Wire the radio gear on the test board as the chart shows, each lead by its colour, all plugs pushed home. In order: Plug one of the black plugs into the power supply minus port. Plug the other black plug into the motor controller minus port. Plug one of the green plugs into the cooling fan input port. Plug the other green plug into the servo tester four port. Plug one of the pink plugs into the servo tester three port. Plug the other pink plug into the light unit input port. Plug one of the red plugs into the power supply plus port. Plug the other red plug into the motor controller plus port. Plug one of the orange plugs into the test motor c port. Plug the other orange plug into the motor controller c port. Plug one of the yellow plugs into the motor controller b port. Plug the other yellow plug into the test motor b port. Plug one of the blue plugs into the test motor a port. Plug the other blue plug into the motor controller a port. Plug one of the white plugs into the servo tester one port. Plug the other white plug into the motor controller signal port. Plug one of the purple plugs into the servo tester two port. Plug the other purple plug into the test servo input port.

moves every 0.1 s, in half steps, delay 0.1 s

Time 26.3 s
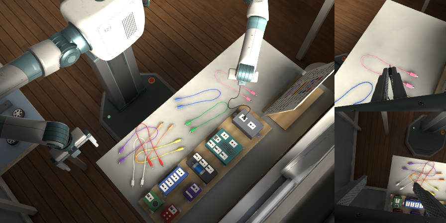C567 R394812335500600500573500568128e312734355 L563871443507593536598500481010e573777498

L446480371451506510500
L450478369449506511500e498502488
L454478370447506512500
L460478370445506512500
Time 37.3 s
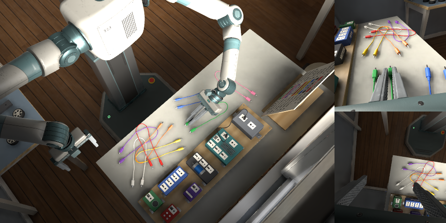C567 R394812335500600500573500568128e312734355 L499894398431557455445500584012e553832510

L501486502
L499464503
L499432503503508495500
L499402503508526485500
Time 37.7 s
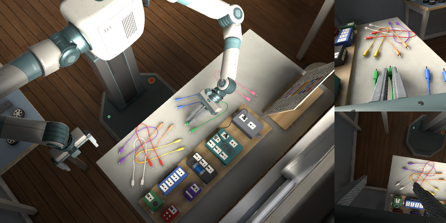C567 R394812335500600500573500568128e312734355 L499891398431557455445500584012e553831510

L499380503511542475500
L499370503514554468500
L499368503513560462500e538388375
L499366503511564458500e527380366
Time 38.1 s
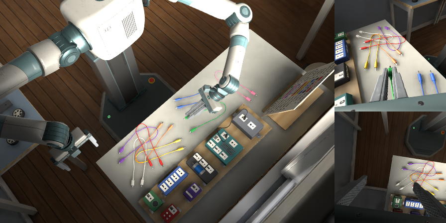C567 R394812335500600500573500568128e312734355 L498872398432569475466501594012e560819501

L499366503509564457500e515378368
L499364503505564458500e504376374
L497364503500564458500
L499364503497566459500
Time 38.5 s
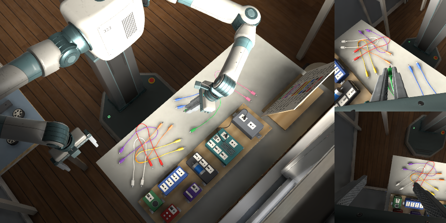C567 R394812335500600500573500568128e312734355 L498849398447585501503501600012e564799480

L499364503492566458500
L499364503488564460500
L497364505485564461500
L499364504481564462500e474378448
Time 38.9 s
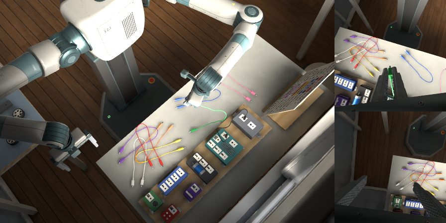C567 R394812335500600500573500568128e312734355 L498826398472595511540501592012e562778463

L499364504478564465500e474356467
L499362504474564467500e477350487
L492360507475560475500e477344508
L477358514482556483500e473366509
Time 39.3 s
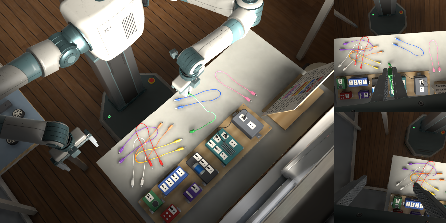C567 R394812335500600500573500568128e312734355 L498803398496600504572500570012e558755457

L467358520489552491500e469372515
L461362522492548494500e465384516
L461372522492548496500e467404513
L458388520492548496500e470424510
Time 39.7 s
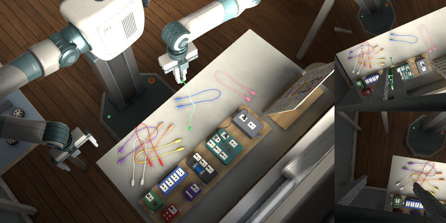C567 R394812335500600500573500568128e312734355 L492779400502600496590500545012e553731459

L458416520493548498500e473434515
L460446520491548499500e481452513
L461486517491548499500e493484504
L461530515491548499500
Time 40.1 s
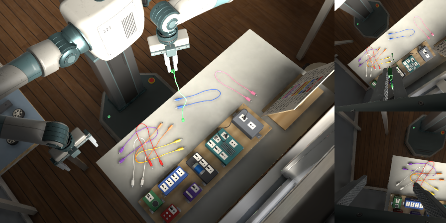C567 R394812335500600500573500568128e312734355 L485766403502600491598500517012e548719462

L463570515492548501500
L461596511492548501500
L468614505488540502500
L477630493482528504500
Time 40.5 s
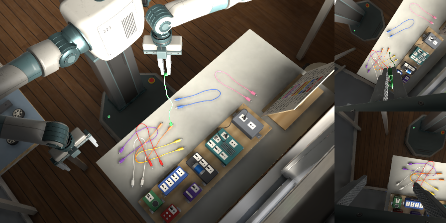C567 R394812335500600500573500568128e312734355 L479778405499599486599499489012e550725460

L483638474477516506500
L484638453475510506500
L481630432475506506500
L476622415477506506500
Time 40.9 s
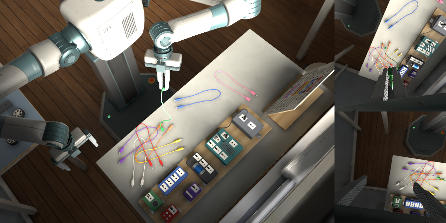C567 R394812335500600500573500568128e312734355 L476801399494596474598500479012e554742456

L472614404479506505500e487614454
L471606396479506505500e478616453
L471600389479504505500
L472594385479504505500
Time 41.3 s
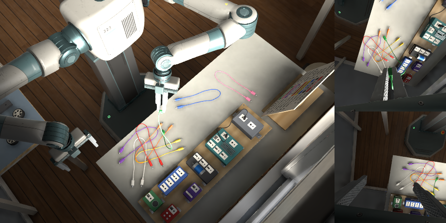C567 R394812335500600500573500568128e312734355 L471821382490593463597501475012e553761449

L470592381480502504500
L471588377482502504500
L470586375484502503500
L472582374484502503500
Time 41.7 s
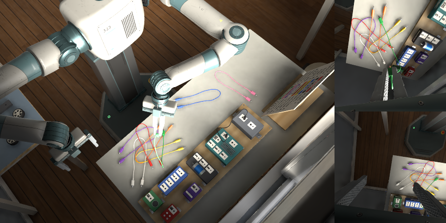C567 R394812335500600500573500568128e312733354 L466837362486588455596501473012e546777441

L472578372486502503500e434560448
L473574370486502503500
L474568365488502502500
L475562363490500501500
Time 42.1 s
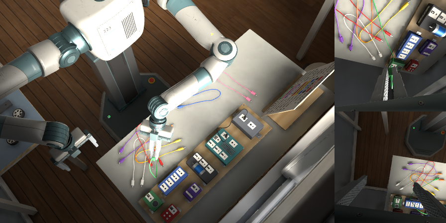C567 R394812335500600500573500568128e312733355 L460851340484585449596501471012e536788433

L476558360492500501500
L477560362492500501500
L482570379
L489582411494498500500e397544463
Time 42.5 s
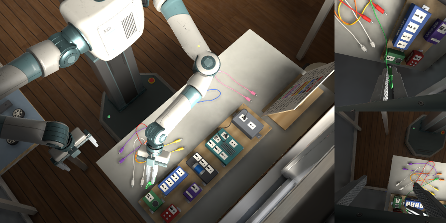C567 R394812335500600500573500568128e312733355 L456862316482583447595501469012e519796423

L496582444e418542477
L499568473
L502544489
L503522497
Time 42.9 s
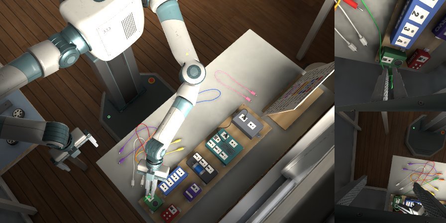C567 R394812335500600500573500568128e312733355 L454876306482582445595500470012e505803418

hold
hold
hold
L501498504
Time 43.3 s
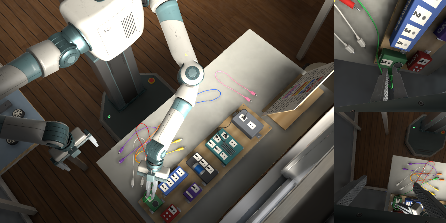C567 R394812335500600500573500568128e312733355 L454878306483581445595500470012e503804418

hold
hold
hold
L502496506
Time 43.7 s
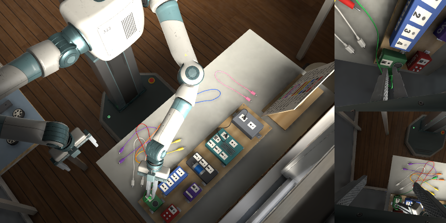C567 R394812335500600500573500568128e312733355 L455878306483581445595500470012e503804418

hold
hold
hold
hold
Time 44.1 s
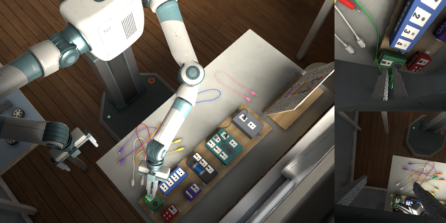C567 R394812335500600500573500568128e312733355 L455878306483582445595500470012e503804418

L497500503
L497504503
L495508504
L495510504
L497512503
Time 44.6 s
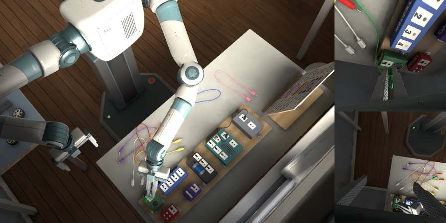C567 R394812335500600500573500568128e312733355 L454879306483582445595500470012e503805418

L499512503
L501512504
L501510504
L501514502
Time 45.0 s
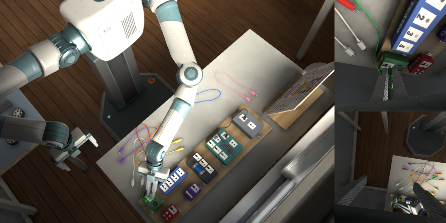C567 R394812335500600500573500568128e312733355 L454881306483581445595500470012e502806418

L501516502
L501520502
L501522502
L501526502
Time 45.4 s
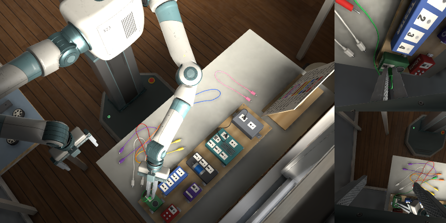C567 R394812335500600500573500568128e312733355 L454882306483581444595500470012e501807419

L501526502
L501498502500500500500
L501498502502500499500
hold
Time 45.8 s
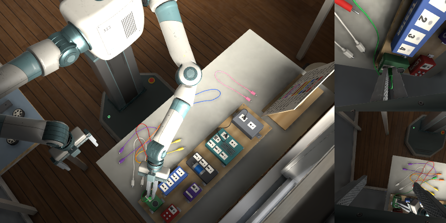C567 R394812335500600500573500568128e312733355 L454883306482581443595500470012e501808419

hold
hold
hold
L499500503
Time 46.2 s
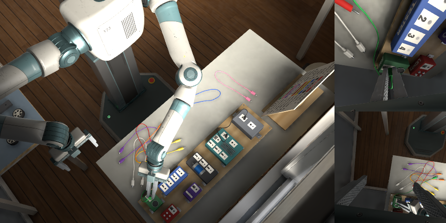C567 R394812335500600500573500568128e312733355 L454883306483581444595500470012e501808419

hold
hold
L501498502
hold
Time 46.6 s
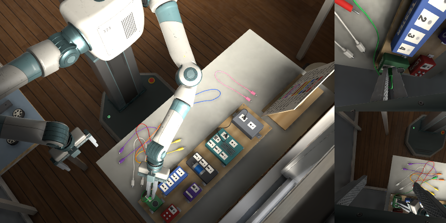C567 R394812335500600500573500568128e312733355 L454883306483581444595500470012e501808419

hold
hold
L501498504500500500510
hold
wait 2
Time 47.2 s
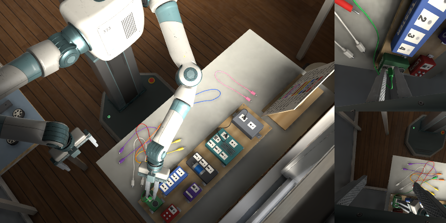C567 R394812335500600500573500568128e312733355 L454883306483581445595500470022e501808419

L499496504
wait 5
L499496503
hold
hold
hold
L502484512
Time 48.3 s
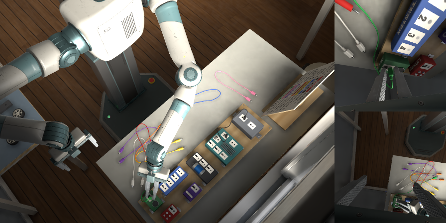C567 R394812335500600500573500568128e312733355 L454883306483581445595500470022e501808419

L506466523
L512436540
L520414559500498500500
L540412588504494499500e602454533
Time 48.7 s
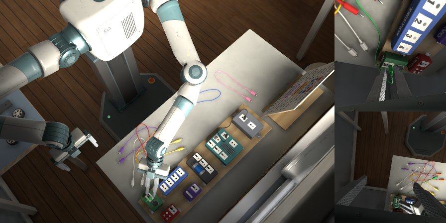C567 R394812335500600500573500568128e312733355 L455877310483581444595500470022e506806420

L559426611508488499500e610456545
L574444627512482498500
L581458635514480497500
L586466638514478497500
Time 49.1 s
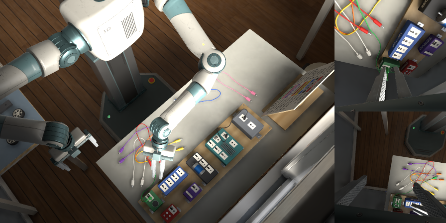C567 R394812335500600500573500568128e312733355 L465865328488584446597500478022e525799428

L586472638514478497500e592476572
L587476639516478499500e586474574
L589478639516476499500e581472576
L589480639517476501500e576476582
